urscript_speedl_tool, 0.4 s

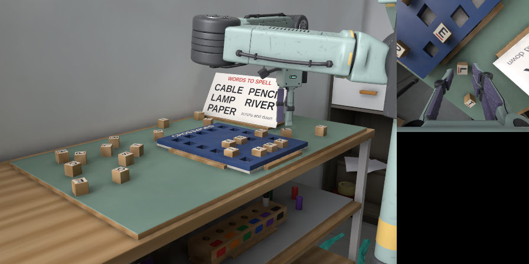R 247 264 1105, 0 100 0, -4 0 100, 40. Base. Camera 335, 0 27 96, 100 1 0

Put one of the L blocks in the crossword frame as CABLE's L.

speedl(in_tool([0.003, 0.000, 0.056, 0.00, 0.00, 0.02]), a=5)
rq_move(221)
set_base([0.000, 0.000, 0.000])
